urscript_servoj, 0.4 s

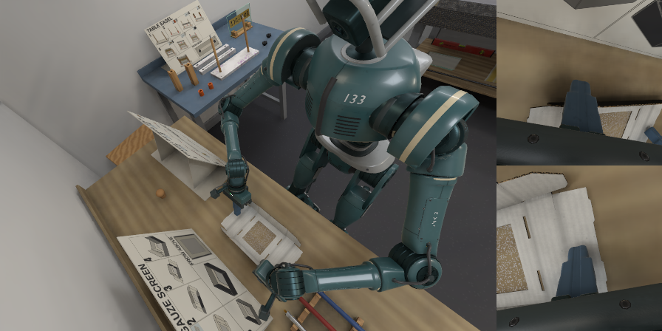R joints 40 36 -66 107 -142 74 56, 447 -107 16, 33 17 -93, 14 -98 -13, 0. L joints 35 30 -41 88 -123 74 42, 522 140 35, 22 -40 -89, 13 -89 43, 0. Torso joints 432. Base. Camera 526 289 846, -24 -53 -81, -78 60 -16
servoj([0.6972, 0.6347, -1.1565, 1.8663, -2.4778, 1.2902, 0.9853]) # right
rq_move(255) # right
servoj([0.6128, 0.5304, -0.7098, 1.5318, -2.1502, 1.2934, 0.7407]) # left
rq_move(255) # left
set_torso([0.432])
set_base([0.000, 0.000, 0.0000])

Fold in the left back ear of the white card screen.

servoj([0.6853, 0.6248, -1.1669, 1.8360, -2.4825, 1.2691, 0.9796]) # right
servoj([0.5879, 0.5442, -0.7123, 1.5792, -2.1603, 1.2943, 0.7692]) # left
rq_move(254) # left
set_torso([0.431])
set_base([0.000, 0.000, 0.0001])
